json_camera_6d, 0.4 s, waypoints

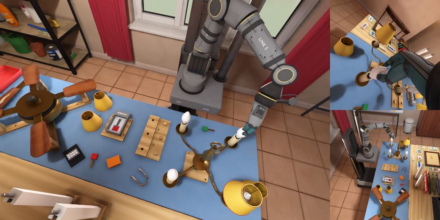R 306 73 573, -5 54 84, -57 68 -47, 11, tips 14 24 104, 13 58 105, 5 37 53. Base. Camera 1511, 6 -55 -83
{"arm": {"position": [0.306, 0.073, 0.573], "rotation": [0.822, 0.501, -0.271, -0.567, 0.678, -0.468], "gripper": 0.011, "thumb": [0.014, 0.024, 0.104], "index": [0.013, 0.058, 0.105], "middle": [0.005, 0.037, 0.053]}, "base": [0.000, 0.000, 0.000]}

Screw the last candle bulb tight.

{"arm": {"position": [0.306, 0.073, 0.572], "rotation": [0.080, 0.834, -0.546, -0.995, 0.035, -0.092], "gripper": 0.000, "thumb": [0.014, 0.032, 0.102], "index": [0.014, 0.045, 0.102], "middle": [0.005, 0.037, 0.054]}, "base": [0.000, 0.000, 0.000]}
